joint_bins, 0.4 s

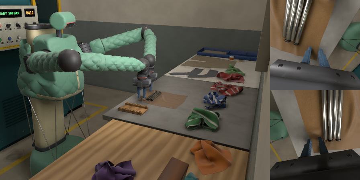R joints 104 24 -105 103 -80 79 158, 731 36 817, 0 0 -100, 99 14 0, 24. L joints 115 46 -119 115 102 -73 -14, 697 194 815, 0 0 -100, -98 -21 0, 24. Torso joints 458. Base. Camera 1479 -1346 1393, -47 82 -32, 86 51 2

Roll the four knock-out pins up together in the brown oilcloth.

127 128 127 128 127 127 128 55 127 128 128 128 127 129 128 56 128 128 128 128
